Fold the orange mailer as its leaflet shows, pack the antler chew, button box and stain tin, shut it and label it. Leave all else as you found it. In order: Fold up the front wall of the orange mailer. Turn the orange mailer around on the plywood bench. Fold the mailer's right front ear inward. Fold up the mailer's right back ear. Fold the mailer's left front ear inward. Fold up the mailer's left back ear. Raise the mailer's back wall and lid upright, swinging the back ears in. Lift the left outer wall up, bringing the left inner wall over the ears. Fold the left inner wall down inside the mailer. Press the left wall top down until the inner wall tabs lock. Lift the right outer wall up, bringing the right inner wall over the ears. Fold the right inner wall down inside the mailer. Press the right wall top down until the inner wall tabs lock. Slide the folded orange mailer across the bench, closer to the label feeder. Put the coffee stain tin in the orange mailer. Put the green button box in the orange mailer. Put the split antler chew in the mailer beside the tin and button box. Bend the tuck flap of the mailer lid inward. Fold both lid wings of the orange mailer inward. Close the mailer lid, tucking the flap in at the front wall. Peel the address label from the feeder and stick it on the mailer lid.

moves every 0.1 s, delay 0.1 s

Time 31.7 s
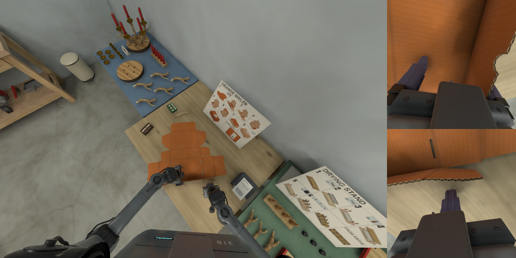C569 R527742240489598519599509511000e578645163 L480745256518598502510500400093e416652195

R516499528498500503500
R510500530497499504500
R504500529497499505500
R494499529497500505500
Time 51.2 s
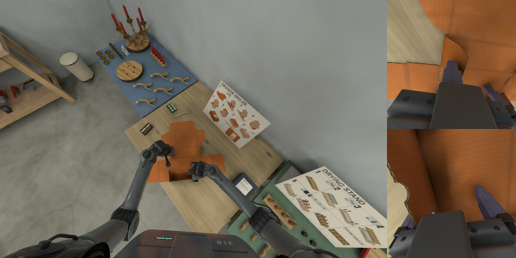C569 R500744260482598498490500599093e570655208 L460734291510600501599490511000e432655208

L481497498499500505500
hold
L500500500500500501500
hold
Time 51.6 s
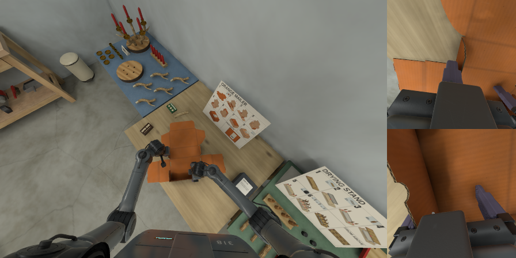C569 R500744260482598498490500599093e570655208 L454732290504600500599496511000e430655208

L499500500
hold
hold
hold
L500501499
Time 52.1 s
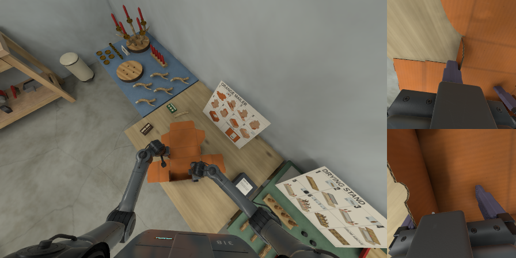C569 R500744260482598498490500599093e570655208 L454732290503600500599497511000e430655208

hold
hold
hold
L499495500500500500540
L499490500500500500540
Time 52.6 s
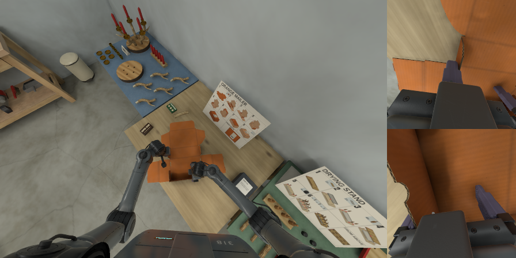C569 R500744260482598498490500599093e570655208 L454732290503600500599497511000e430655208

L499489500500500500540
L499490502500500500540
L502493509500500500534
L505497516
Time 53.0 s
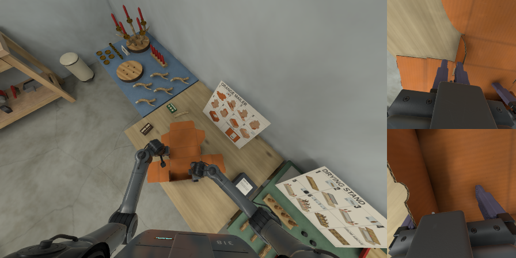C569 R500744260482598498490500599093e570655208 L454728291504600500599496511032e433655208

L505500519
L505502518
L504510511
L501519504
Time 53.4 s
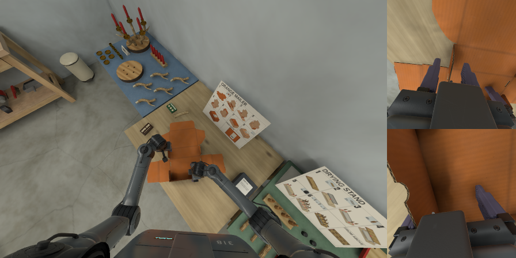C569 R500744260482598498490500599093e570655208 L457728298504600500599496511044e433655216

L500523500
L499521500
L499513500
hold
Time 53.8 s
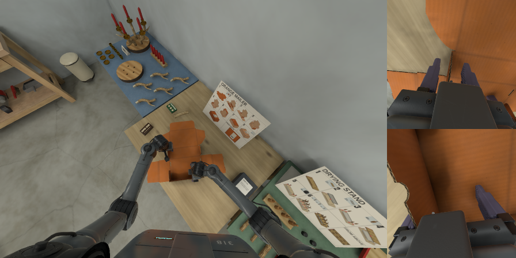C569 R500744260482598498490500599093e570655208 L457738298503600500599497511044e430655219

hold
L499500500500500500496
hold
hold
hold
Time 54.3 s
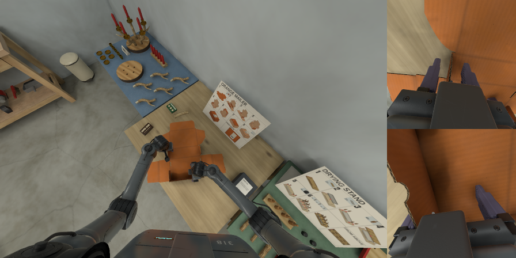C569 R500744260482598498490500599093e570655208 L457738299503600500599497511040e430655219

L499500500500500500496
hold
L499500499500500500496
hold
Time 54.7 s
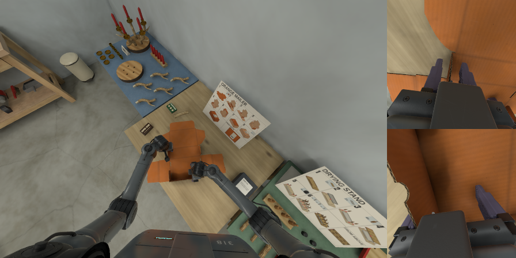C569 R500744260482598498490500599093e570655208 L457738299504600500599496511032e430655218

L499500500500500500496
hold
L499500500500500500496
hold
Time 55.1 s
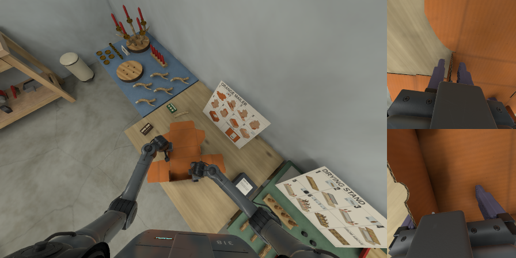C569 R500744260482598498490500599093e570655208 L457738298504600500599496511024e430655218

L499500500500500500496
hold
L499500500500500500496
hold
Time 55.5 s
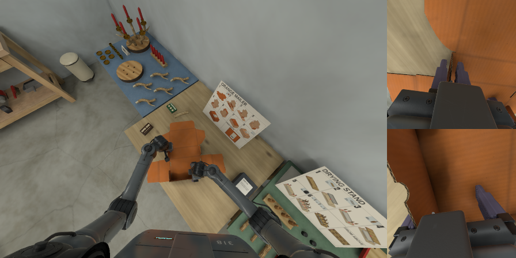C569 R500744260482598498490500599093e570655208 L457738298504600500599496511016e430655218

L500500500500500500496
hold
L499500500500500501497
hold
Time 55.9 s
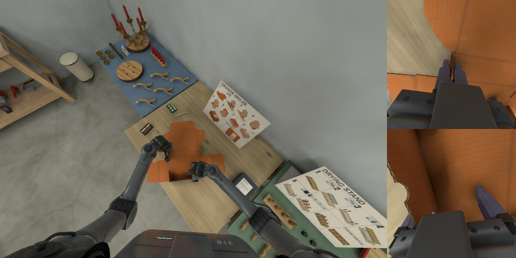C569 R500744260482598498490500599093e570655208 L457738298504600500599496511008e430655219

L499499500500500500497
hold
hold
L500495496501500500500
